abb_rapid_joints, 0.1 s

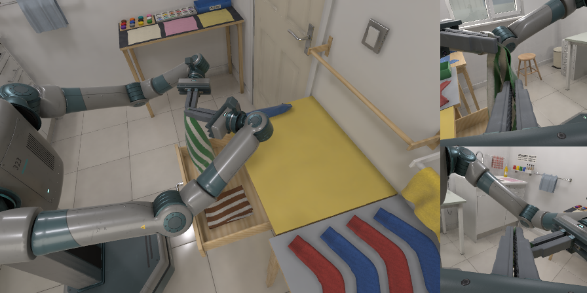R joints 68 5 -32 54 122 -110 -68, 613 45 1091, -65 74 -17, 75 66 0, 3. L joints 55 26 -29 75 125 -99 -66, 609 100 1026, -40 -89 -21, -91 41 0, 7. Torso joints 647. Base. Camera 582 -583 1641, 12 63 -77, 95 -29 -9
T_ROB_R: MoveAbsJ [68.1,4.9,-31.6,54.2,121.7,-109.8,-67.8], vmax, fine, tool0;
T_ROB_R: g_MoveTo 3.2;
T_ROB_L: MoveAbsJ [54.7,26.3,-29.4,74.9,124.6,-99.0,-66.0], vmax, fine, tool0;
T_ROB_L: g_MoveTo 6.7;
Set_torso [646.6];
Set_base [0.0,0.0,0.0];

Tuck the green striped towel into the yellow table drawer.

T_ROB_R: MoveAbsJ [68.1,4.9,-31.6,54.1,121.7,-109.9,-67.9], vmax, fine, tool0;
T_ROB_R: g_MoveTo 0.9;
T_ROB_L: MoveAbsJ [55.0,26.4,-29.5,74.8,124.5,-99.2,-65.8], vmax, fine, tool0;
T_ROB_L: g_MoveTo 1.8;
Set_base [0.2,0.0,0.0];
